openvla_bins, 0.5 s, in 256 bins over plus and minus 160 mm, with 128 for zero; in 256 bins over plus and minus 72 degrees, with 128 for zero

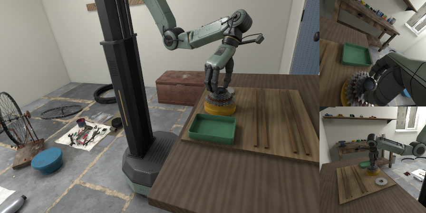R 249 -81 786, 12 87 48, -84 35 -42, 45, tips 19 24 149, 31 88 150, 9 89 150, -14 48 80. Base. Camera 1298, -12 -87 -48

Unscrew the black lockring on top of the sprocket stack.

128 128 128 127 118 122 53 128 134 128 128 124 128 127 124 127 128 128 128 128 128 128
